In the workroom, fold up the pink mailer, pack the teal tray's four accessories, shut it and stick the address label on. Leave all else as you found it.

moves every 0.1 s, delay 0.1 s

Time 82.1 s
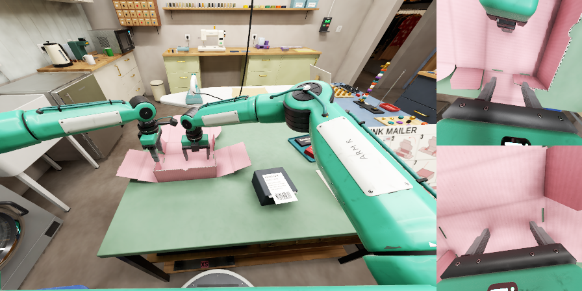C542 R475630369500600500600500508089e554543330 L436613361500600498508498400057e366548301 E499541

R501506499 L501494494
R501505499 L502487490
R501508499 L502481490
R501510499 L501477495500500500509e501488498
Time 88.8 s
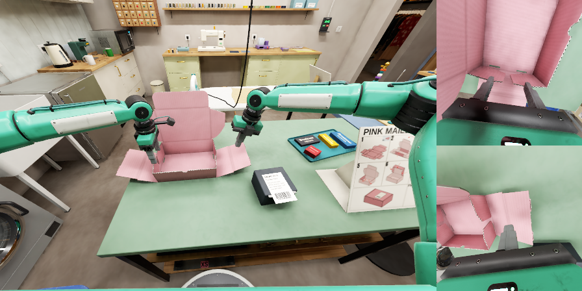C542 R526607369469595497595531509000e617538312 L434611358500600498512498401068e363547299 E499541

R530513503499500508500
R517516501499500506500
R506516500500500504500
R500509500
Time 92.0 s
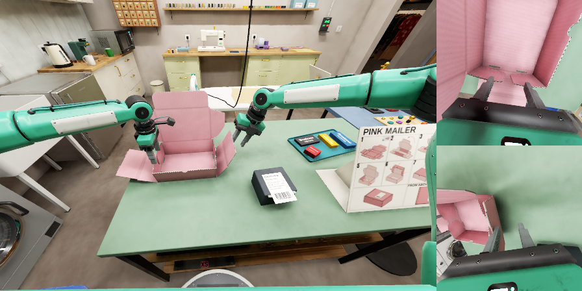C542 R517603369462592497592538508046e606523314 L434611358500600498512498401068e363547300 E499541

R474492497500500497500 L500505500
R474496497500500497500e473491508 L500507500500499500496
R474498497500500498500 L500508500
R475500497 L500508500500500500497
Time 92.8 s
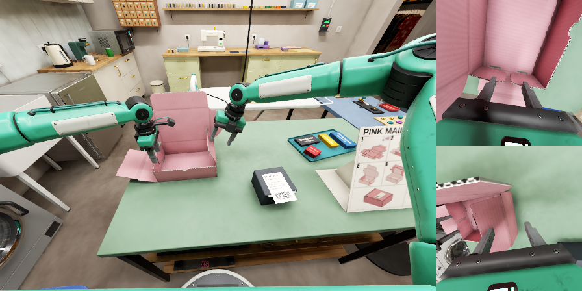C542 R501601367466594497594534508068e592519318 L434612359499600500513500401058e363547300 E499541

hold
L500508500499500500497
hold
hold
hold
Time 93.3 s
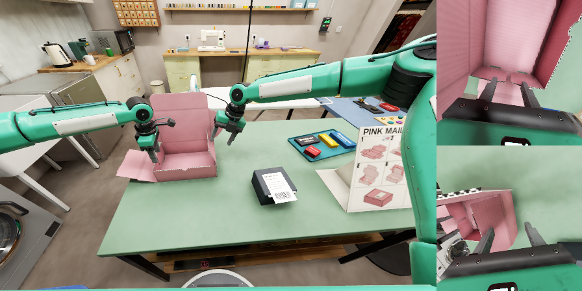C542 R501601367466594497594534508068e592519318 L434612359499600500513500401053e363548300 E499541

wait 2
R491507498
R482515497501499500500
R481520497e481507509
R484522498500500499487
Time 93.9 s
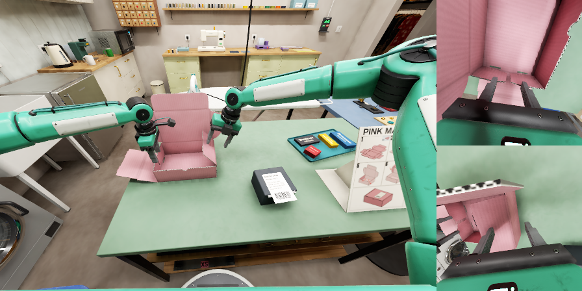C542 R495606367465594498593535509069e587521321 L434612359499600500513500401053e363548300 E499541

R485521498500500495500
R487520498501500492495
R492518499501500489500
R498517499502500487500
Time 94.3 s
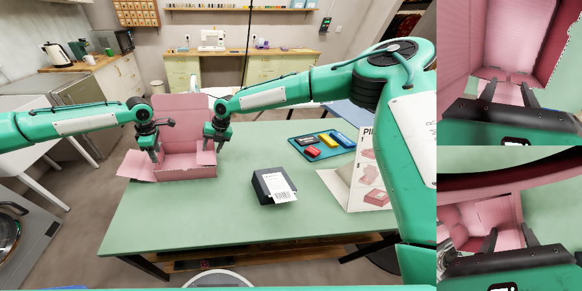C542 R490616366478598498597522509054e576522324 L434612359499600500513500401053e363548300 E499541

R501516500505500486500e474501504
R502515501509501487494e479502503
R503515502514501489500e484502502
R504515503518501492496e490502501
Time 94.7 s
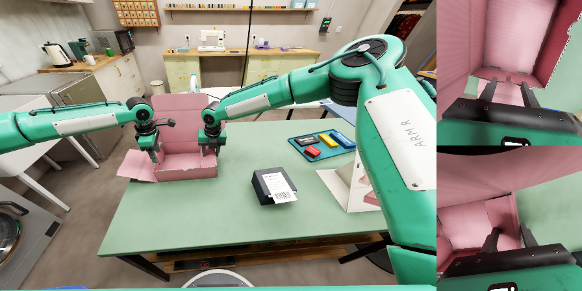C542 R491621367494599511599504509048e567521325 L434613359499600500513500401053e363548300 E499541

R504514504519501496500e495501501
R504511504518500500495e499501501
R503509503517500502500e502503501
R504507502515500501489e505509503
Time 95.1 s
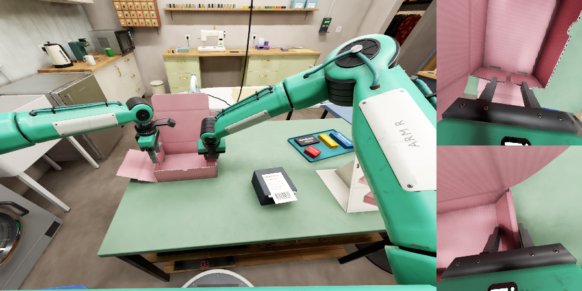C542 R492626369497592538600500509039e567522325 L434613359499600500512500401053e363548300 E499541

R505503502510500501500e508510503
R506501501505500501490e509509503
R507501501
R508501501500500499490
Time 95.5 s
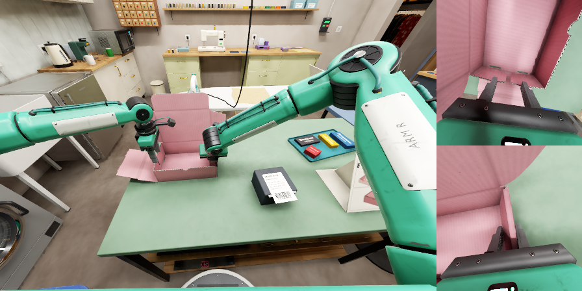C542 R493627369494588547600502509026e571524325 L434613359499600500512500401053e363548300 E499541

R508500501500500498490 L500507499
R508499501500500498490
R506499501500500498490
R504500500500500498490
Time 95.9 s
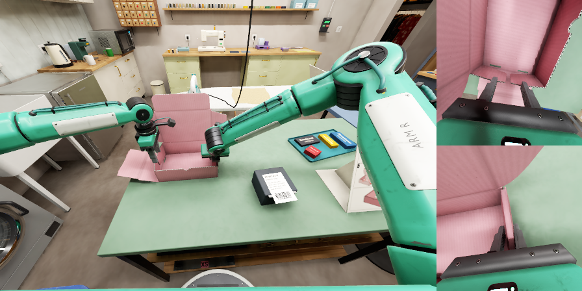C542 R495626369495588547600501509018e572524325 L434613359499600500513500401053e363548300 E499541

R503500500500500498491
R502500500500500499492
R502501500500500499493
R501501500500500499494
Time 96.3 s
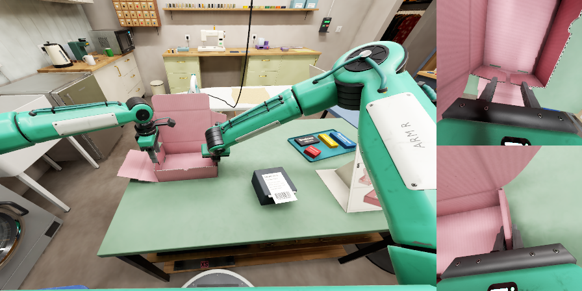C542 R495626369495588547600501509011e572524325 L434613359499600500513500401053e363548300 E499541

R501501500500500499494
hold
R499502500
R499503500
R499506499499500500505
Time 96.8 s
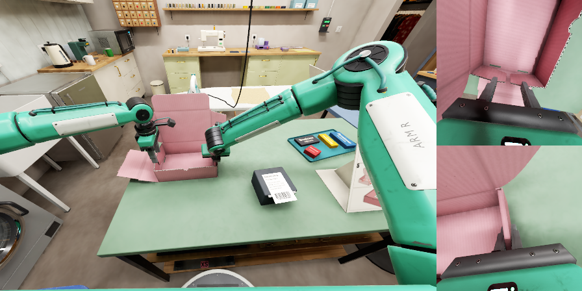C542 R495626369496588547600500509009e571524325 L434613359499600500513500401053e363548300 E499541

R499509499e502512504
R498511499e504518506
R498511499e504519506
R498512499500500500505e501516505
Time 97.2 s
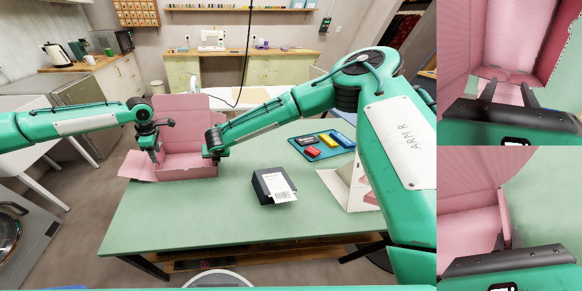C542 R495628369496588547600500509009e573528327 L434613359499600499513500401053e363548300 E499541

R497513499e498512504
R497512500e496510504
R497512500e496507503
hold
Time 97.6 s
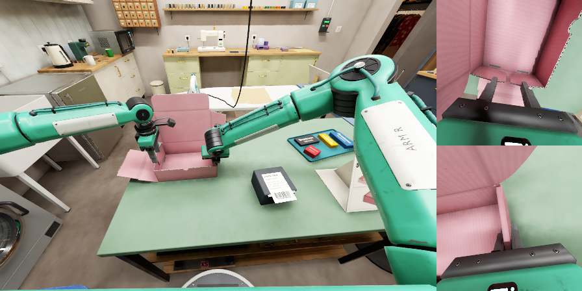C542 R495629370496589546600499509009e573530327 L434613359499600500513500401053e363548300 E499541

hold
hold
R497511500501500501490 L492493502498496498500
L483482503497490497495e492494490
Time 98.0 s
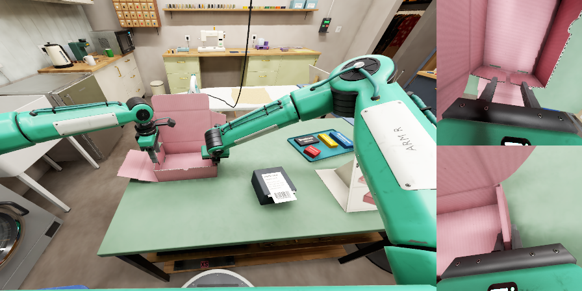C542 R495629369496589546600500509009e573529327 L434612359499600499513499401054e362548300 E499541

L473482501496478495500e486496483
L467491497495468493477e481502477
L464497495494464491500e478507472
L464499495493463491484e479508471
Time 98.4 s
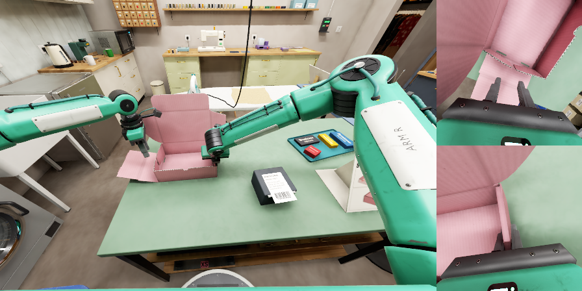C542 R495629369496589546600500509009e574529327 L421607359510599494548490413031e354548289 E499541

L464499496493463491500e482508473
L464500497493464491485e483508472
L464501497493464491500e484508471
L465502497493464492500e486507472
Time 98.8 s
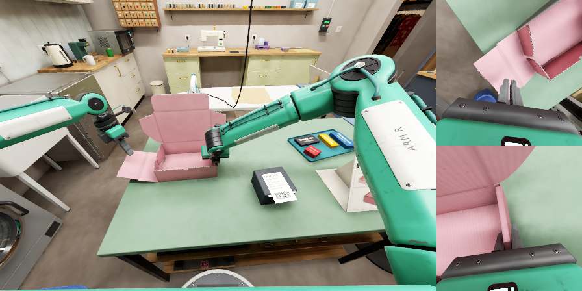C542 R495629369496589546600500509009e574529327 L403606357530595495587470460000e346551276 E499541

R498511500 L472509498494467493500
L481516499495472494500
L490517499496479495500
L497513500497486496500
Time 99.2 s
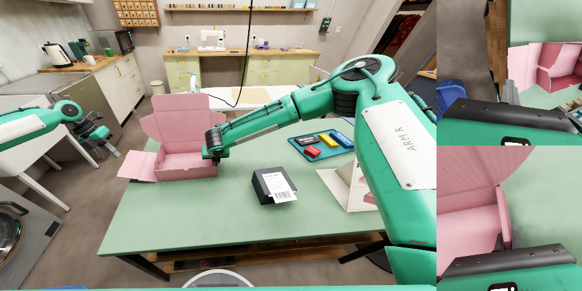C542 R495629369496589546600500509009e574529327 L394611357540592501592460499000e342555267 E499541

L500508500499493498500
L501502501500498500500
hold
hold
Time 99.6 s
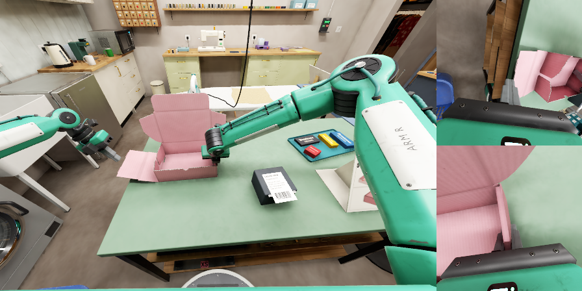C542 R495629369496589546600500509009e574529327 L394614357542591504590458509000e342556267 E499541

L500516500500499500500
L501529501
L507523502501499500500
L514507502
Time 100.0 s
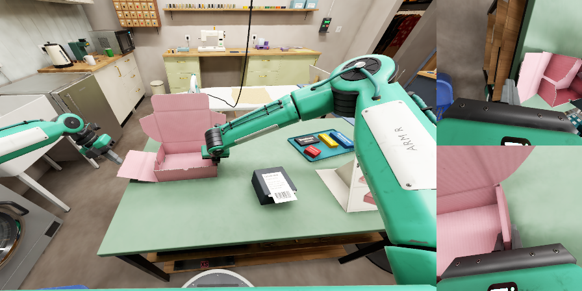C542 R495629369496589546600500509009e574529327 L394622357542591504590458510000e343558268 E499541

L515491501
L514479502e502491504
L519469503
L526464504500500500521
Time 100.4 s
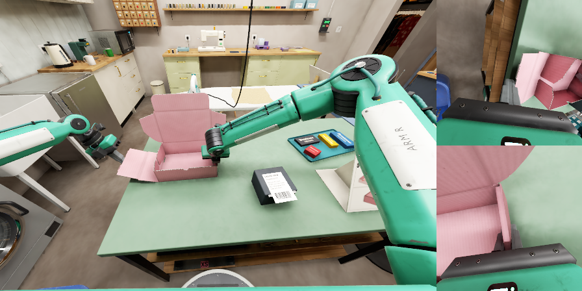C542 R495629369496589546600500509009e574529327 L400617358542591505590458510000e343555270 E499541

L528467503499500502500
L527473503499500503535
L526479504500500503500
L526485504500500503527e510488518
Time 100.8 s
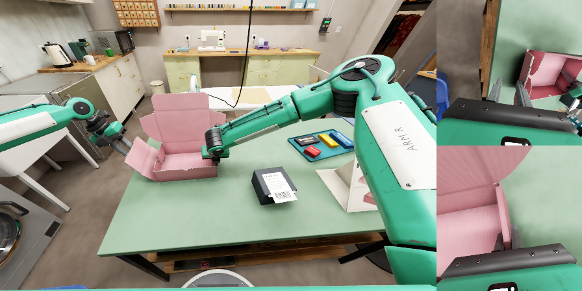C542 R495629369496589546600500509009e574529327 L413602360538592504592461510045e346551276 E499541

R498511500502500500500 L527490504500500504500
L528495503500500503500
L528498503
L527501503
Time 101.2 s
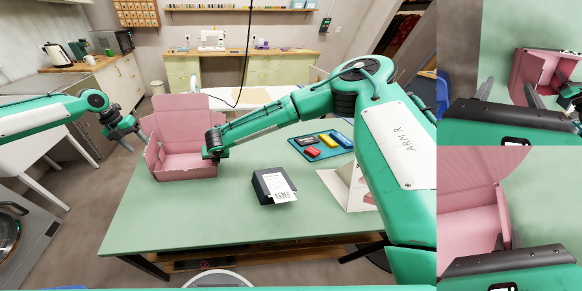C542 R495629369496589546600500509009e574529327 L424600361534594504593465510068e351547284 E499541

L524508503500500500500
L522515502
L518520502e509501513
L516523502500500501487
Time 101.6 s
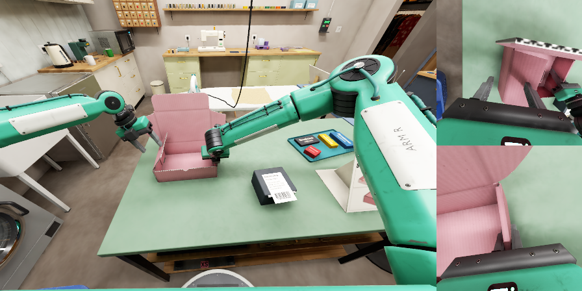C542 R495629369496589546600499509009e574529327 L435605362534594504593465510069e355547290 E499541

L514521502499500504500
L513518501499501508485
L508517500499500511500
L502517500499500513500
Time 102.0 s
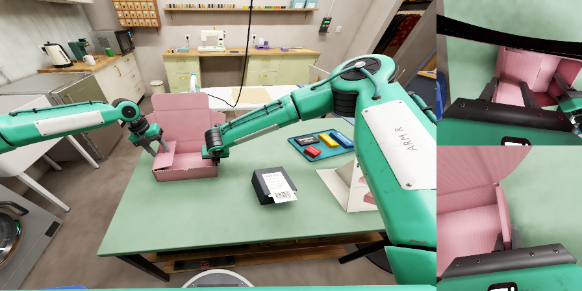C542 R495628369496589546600499509009e574529327 L440612363527596503596473511054e360547297 E499541

L499516501502500514500
L499515501506499515495
L498514502511499514500
L498516503515499511494e504496504
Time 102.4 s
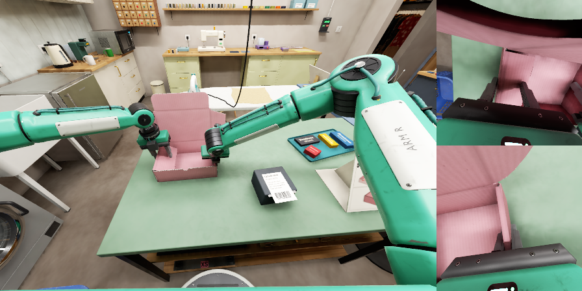C542 R495629369496589546600499509009e573529327 L440619363505599509599494511049e365544302 E499541

L496515503517499507500e499499499
L497514503518500503495e494505495
L496511502518500502500e493507494
L497508502516500501489
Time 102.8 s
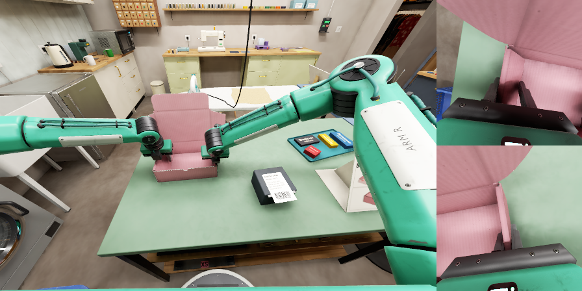C542 R495629369496589546600499509009e573529327 L438624364496594535599500511040e364545300 E499541

L496504501510500501500
L497503500505500501488
L496501500
L495501500500499500490
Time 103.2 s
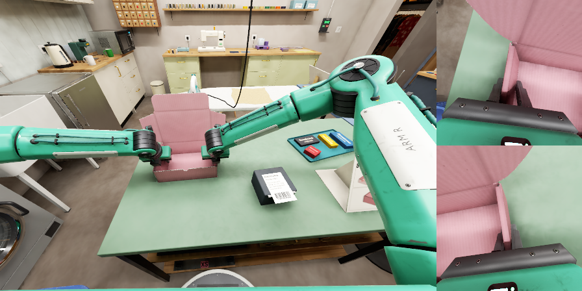C542 R495629369496589546600499509009e573530327 L437626365496588547599499510028e361547298 E499541

L494500500500499501490
L494499500500499502490
L495499500499499502490
L496500500499500502490
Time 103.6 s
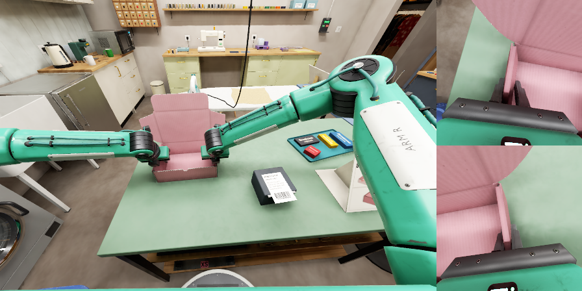C542 R495629369496589545600500510009e573530327 L435625364497588547599498511022e360547296 E499541

L497500500500500502490
L498501500500499502490
L498501500499499502491
L499501500499500502492
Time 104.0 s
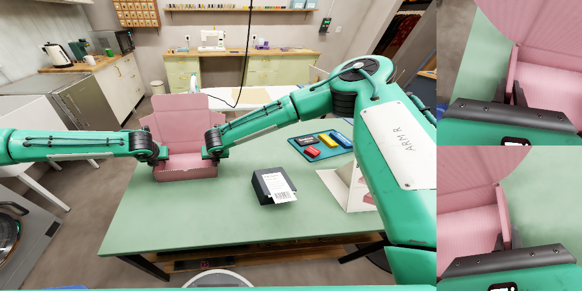C542 R495629369496589545600500510009e573530327 L435625364496588547599498511016e360547296 E499541

L499501500500500502492
L499501500500500501493
L500501500499500501494
L500501501499500501494
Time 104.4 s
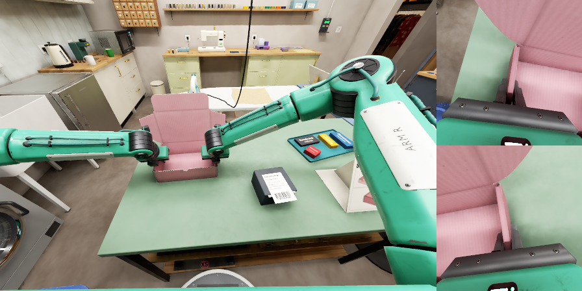C542 R495629369496589545600500510009e574530327 L435625364496588547599499511011e360547296 E499541

L501501501499500501494
L502501501500500501495
L502501501500500500495
L502502501500500500497
